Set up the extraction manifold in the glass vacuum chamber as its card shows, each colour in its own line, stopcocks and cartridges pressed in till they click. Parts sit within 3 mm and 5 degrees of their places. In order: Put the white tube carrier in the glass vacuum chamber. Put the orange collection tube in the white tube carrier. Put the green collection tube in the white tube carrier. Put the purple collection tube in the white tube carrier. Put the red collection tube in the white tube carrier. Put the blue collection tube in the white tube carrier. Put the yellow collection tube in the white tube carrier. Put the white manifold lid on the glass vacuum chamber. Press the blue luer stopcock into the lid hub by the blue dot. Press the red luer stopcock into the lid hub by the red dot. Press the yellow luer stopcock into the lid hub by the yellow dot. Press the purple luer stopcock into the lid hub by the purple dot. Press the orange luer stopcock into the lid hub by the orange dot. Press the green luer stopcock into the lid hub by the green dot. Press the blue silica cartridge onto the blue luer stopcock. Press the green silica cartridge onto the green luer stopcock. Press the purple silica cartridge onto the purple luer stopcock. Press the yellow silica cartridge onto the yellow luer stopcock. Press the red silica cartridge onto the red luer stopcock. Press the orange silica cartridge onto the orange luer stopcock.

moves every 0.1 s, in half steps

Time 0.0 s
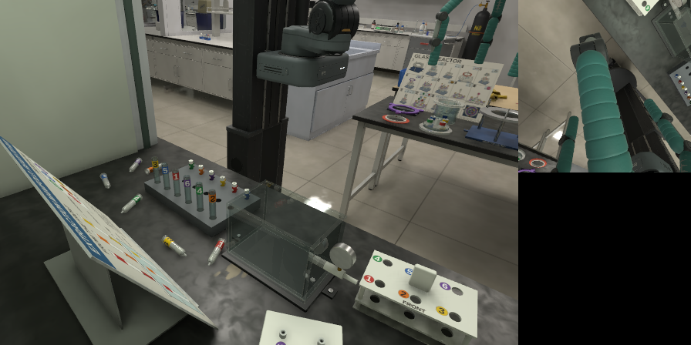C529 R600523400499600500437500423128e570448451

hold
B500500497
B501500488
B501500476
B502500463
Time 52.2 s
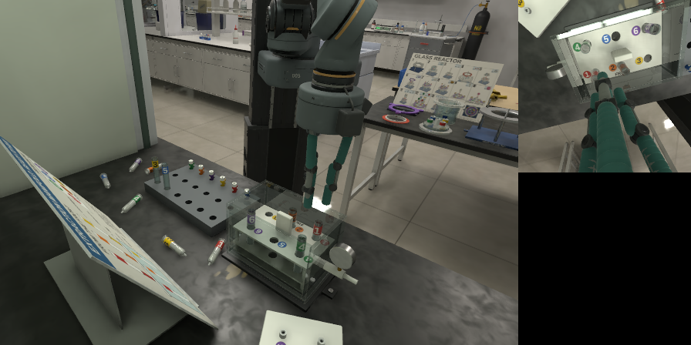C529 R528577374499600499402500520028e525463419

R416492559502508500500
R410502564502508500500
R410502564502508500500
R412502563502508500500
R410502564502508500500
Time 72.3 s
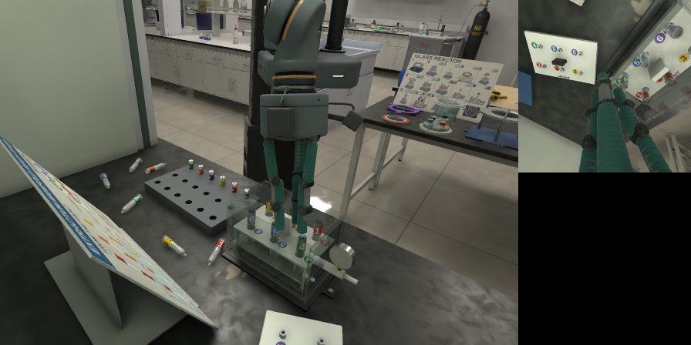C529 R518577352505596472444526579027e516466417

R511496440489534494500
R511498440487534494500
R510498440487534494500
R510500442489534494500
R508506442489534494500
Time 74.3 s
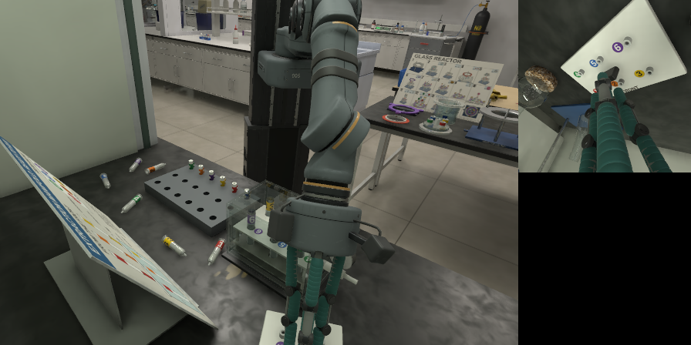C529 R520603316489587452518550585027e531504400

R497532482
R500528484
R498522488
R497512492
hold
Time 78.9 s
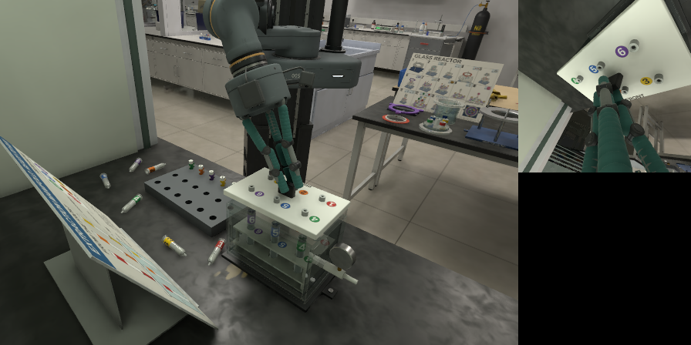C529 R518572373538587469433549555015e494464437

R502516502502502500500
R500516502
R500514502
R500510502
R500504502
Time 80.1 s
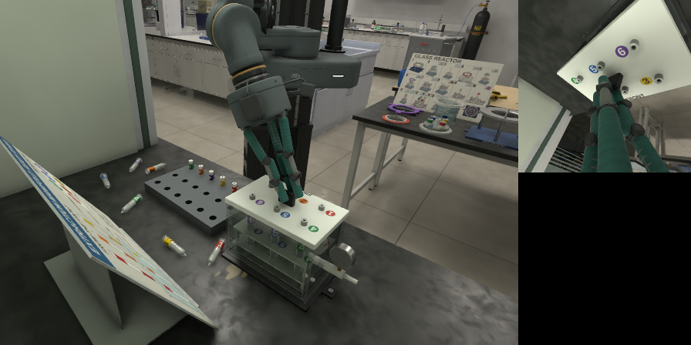C529 R518576373538587469433549556019e494467435

hold
hold
hold
R495490505
R489476510
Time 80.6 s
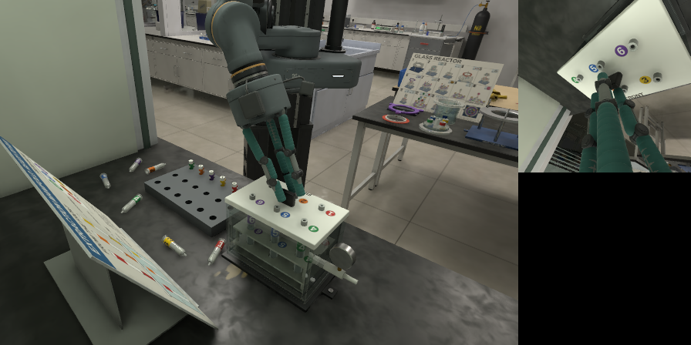C529 R518575374538587469433549556026e494467435

R484464514500498502497
R479460523503496506500
R475478548508488511500
R470502573510482517500
R468520589511478521500e499482533
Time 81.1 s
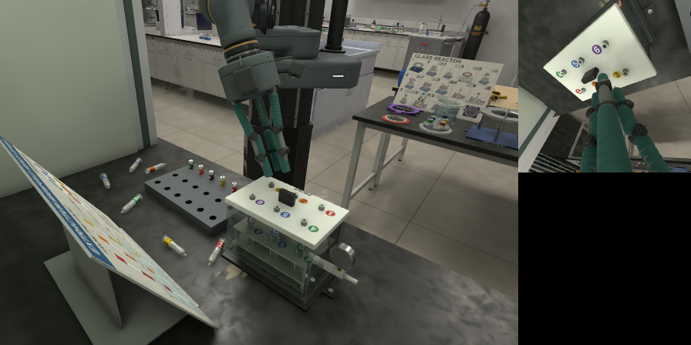C529 R511570386532592476424539551023e492458442

R467528596511478523500
R468530598511478523500
R469530595511478523500
R469532595513478522500
R471534593513478522500
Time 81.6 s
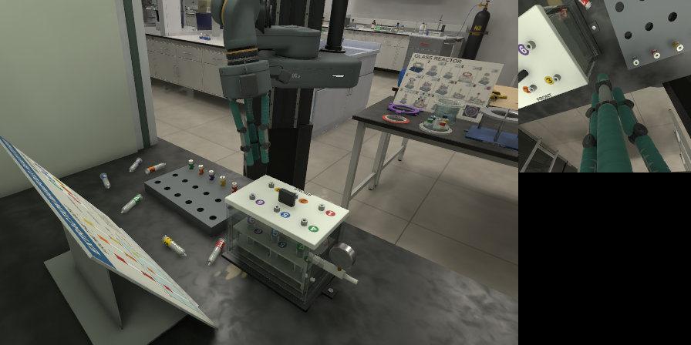C529 R502577412516598490409518537023e493454450

R474548583513478522500
R477566566511478523500
R487582536511482519500
R494586513508486515500
R498570502505492509500
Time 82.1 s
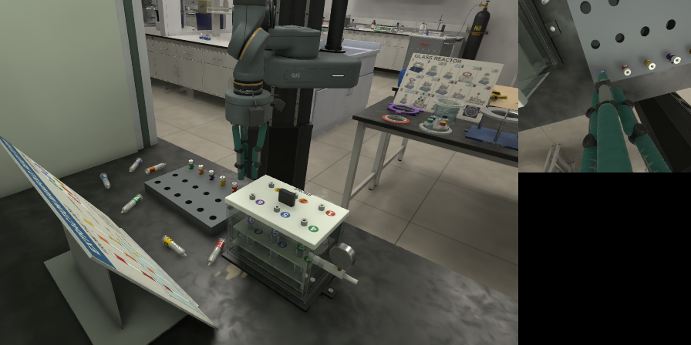C529 R498596423501600500402501522023e497462437

R502546502
R501522504
R501506504e501510520
Re500504526
Re500504526
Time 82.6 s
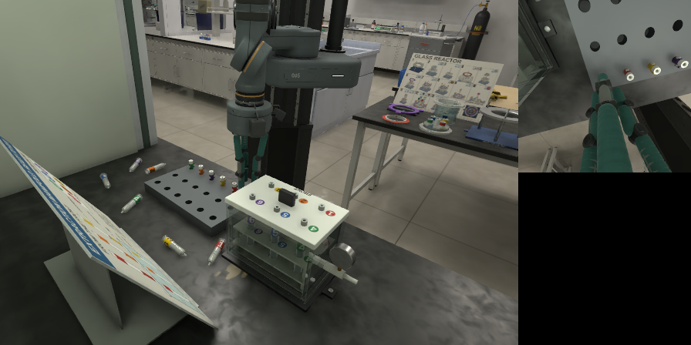C529 R498600423500600500402500521023e499467431

hold
hold
R500512500500498500500
R500524500
R500534500
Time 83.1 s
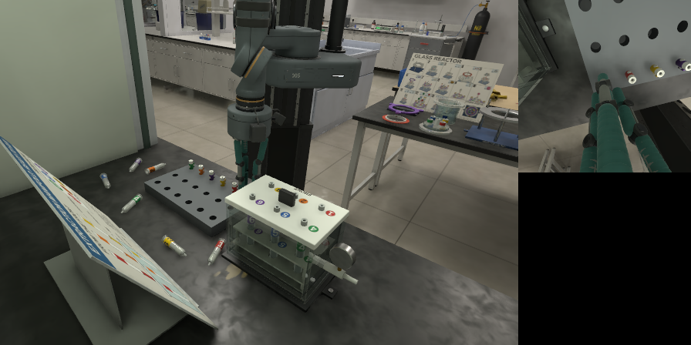C529 R498603423500600500402500520023e499470430

R500536500
R500532500
R500524500
R500514500
hold
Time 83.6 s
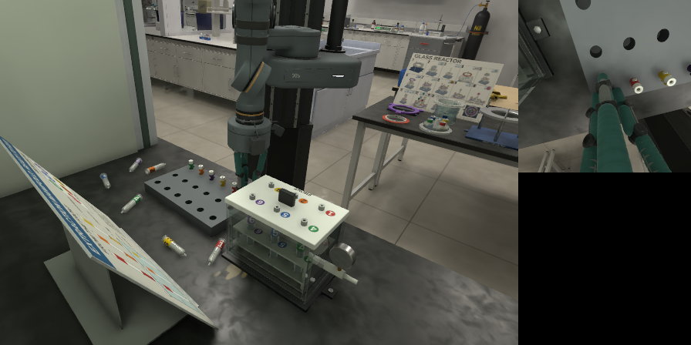C529 R498610424500600500402500521023e499477427

hold
R500498500500500500477
hold
R500500500
hold
hold
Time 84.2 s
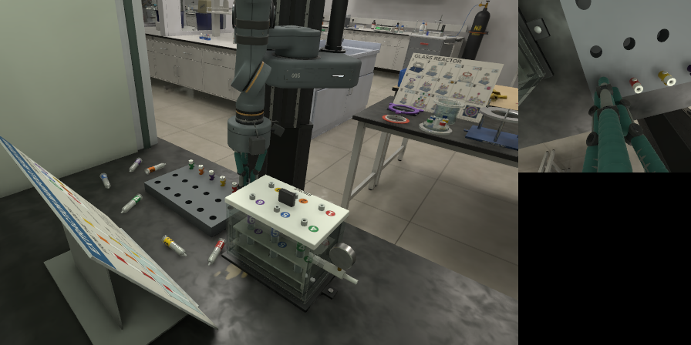C529 R498610424500600500402500521012e499477427

hold
hold
hold
hold
hold
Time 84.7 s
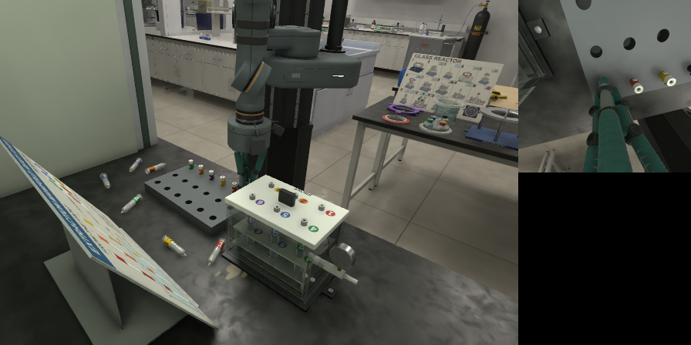C529 R498610423500600500402500521011e499477427

Re502500488
Re503500477
hold
hold
hold
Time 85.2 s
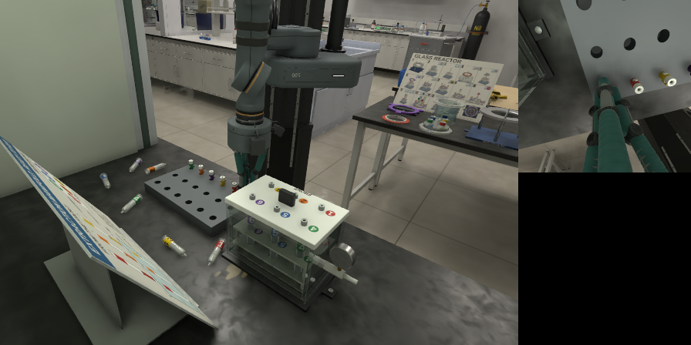C529 R498610423500600500402500521011e499477424

hold
hold
hold
R498486500
R498468500
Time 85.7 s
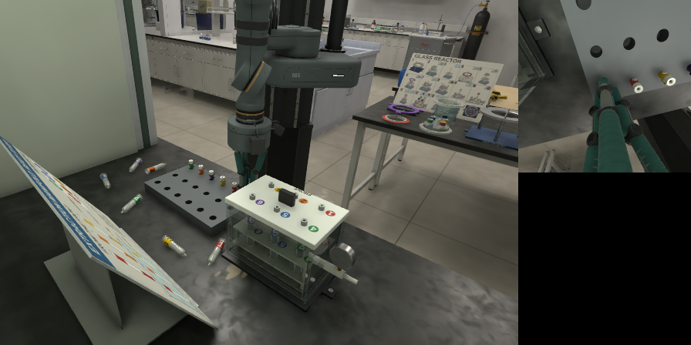C529 R498609423500600500402500520011e499476425

R500440500
R502422500
R502436502
R500462500
R500476498
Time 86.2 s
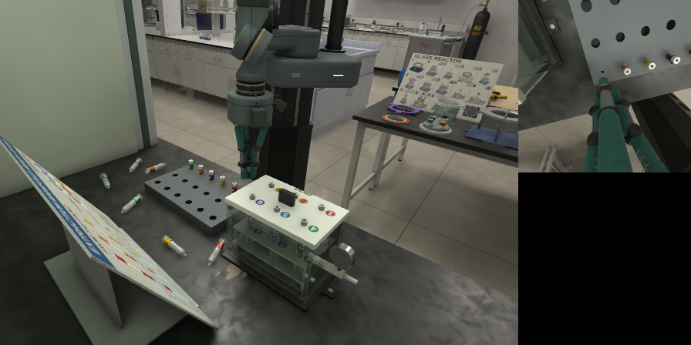C529 R498594424500600500402500520011e499461434

R499478496
R499476496
R502476498e515472463
R506476497e523470462
R512470498
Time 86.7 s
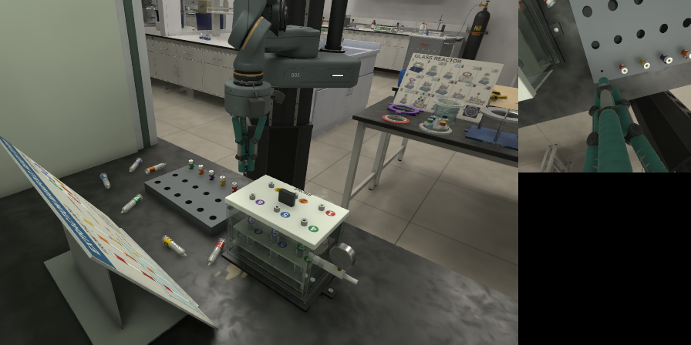C529 R497589422500600500402500521011e500457432

R518446481
R516424455500498500500
R516434429
R521458408500498500500
R527474395
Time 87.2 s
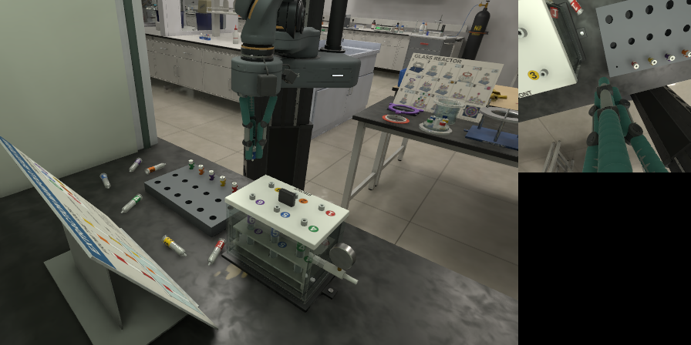C529 R501575412500600500402500520011e509449437

R527476395500498500500
R526476399
R524478400498498500500
R526480397498496500500
R526480397
